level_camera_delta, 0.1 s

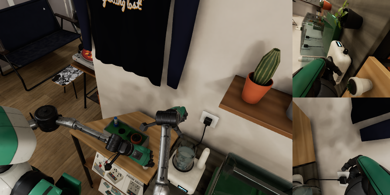R 171 686 532, 49 87 1, -2 0 100, 51, tips 15 2 124, 15 92 126, 6 43 74, -10 40 66, -21 39 60. L 37 897 490, 31 83 46, -83 0 56, 42, tips 15 -8 125, 15 -86 126, 6 -44 74, -10 -40 66, -22 -39 60. Base. Camera 989, 3 70 71, 100 -4 0

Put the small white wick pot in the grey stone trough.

R500500500500500500500t500499500i500500500m500500500r500500500l500500500 L500503500500501500499t500498500i500502500m500500500r500500499l500500500 B500500500
